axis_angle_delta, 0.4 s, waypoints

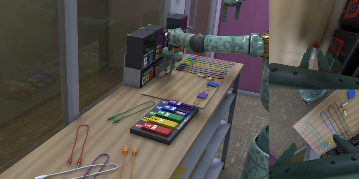R 480 -185 1109, 0 0 -100, 19 98 0, 110. L 658 158 833, 15 4 -99, 96 24 16, 22. Base. Camera -379 1810 1555, 56 -73 -40, -78 -62 4

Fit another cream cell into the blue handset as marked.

right position: -0.1 0.1 -0.1; rotation: -0.68 -0.09 0.73 0.3
left position: 0.0 0.0 -0.8; rotation: -0.13 -0.97 -0.21 0.1
base: 0.0 0.0 0.0
